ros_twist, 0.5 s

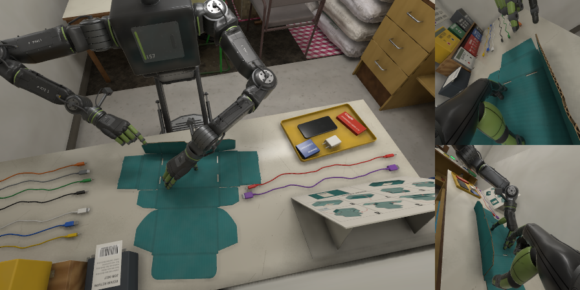R 389 -146 96, 28 36 -89, 54 70 46, 53, tips 15 0 124, 15 93 126, 6 43 75, -10 40 66, -21 39 60. L 515 -7 16, 2 -3 -100, -21 98 -3, 92, tips 16 10 122, 21 -105 125, 3 -90 125, -13 -107 122, -28 -104 102. Base. Camera 870 105 755, -52 5 -85, 18 98 -5

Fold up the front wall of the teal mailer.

right_twist: {linear: {x: -0.001, y: 0.003, z: -0.001}, angular: {x: 0.00, y: 0.00, z: -0.02}}
right_gripper: {position: 0.053}
right_thumb: {thumb_x: 0.000, thumb_y: 0.000, thumb_z: 0.000}
right_index: {index_x: 0.000, index_y: 0.000, index_z: 0.000}
right_middle: {middle_x: 0.000, middle_y: 0.000, middle_z: 0.000}
right_ring: {ring_x: 0.000, ring_y: 0.000, ring_z: 0.000}
right_little: {little_x: 0.000, little_y: 0.000, little_z: 0.000}
left_twist: {linear: {x: 0.060, y: 0.045, z: 0.051}, angular: {x: 0.01, y: -0.01, z: -0.33}}
left_gripper: {position: 0.096}
left_thumb: {thumb_x: -0.007, thumb_y: 0.009, thumb_z: 0.001}
left_index: {index_x: 0.000, index_y: 0.000, index_z: 0.000}
left_middle: {middle_x: -0.001, middle_y: -0.025, middle_z: -0.002}
left_ring: {ring_x: 0.000, ring_y: 0.000, ring_z: 0.000}
left_little: {little_x: 0.000, little_y: 0.000, little_z: 0.000}
cmd_vel: {linear: {x: 0.000, y: 0.000}, angular: {z: 0.000}}
